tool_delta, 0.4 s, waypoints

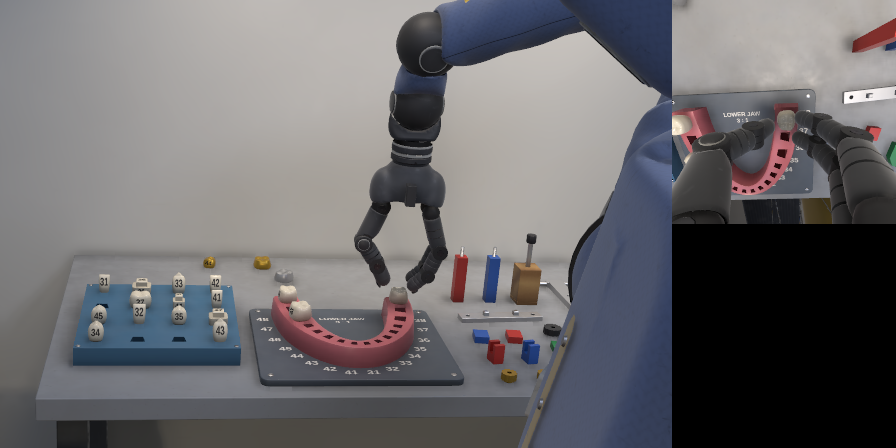R 132 535 1490, -1 100 1, 100 1 3, 24, tips 0 -24 177, 15 23 178, -15 22 179. Base. Camera 1420, 2 30 95, 100 -7 0

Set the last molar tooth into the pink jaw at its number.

R495435480499500524512t500494500i500505500m500506500 B500500500
